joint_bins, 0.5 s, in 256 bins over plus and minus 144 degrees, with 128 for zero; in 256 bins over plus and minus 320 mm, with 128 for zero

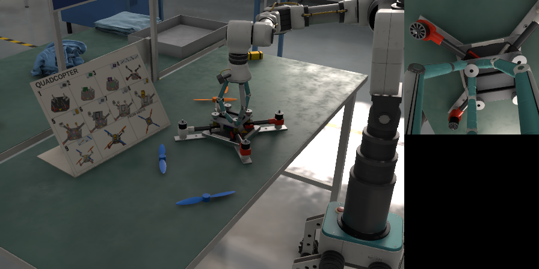R joints 85 -7 -83 95 81 -99 153, 456 239 85, 0 0 -100, 61 -80 0, 18, tips 0 -15 198, 14 6 199, -14 9 199. Torso joints 298. Base. Camera 52 1594 817, 32 -81 -49, -93 -36 0

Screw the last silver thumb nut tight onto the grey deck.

128 128 128 128 128 128 134 5 128 128 128 128 129 128 128 128 128 128 128 128 128
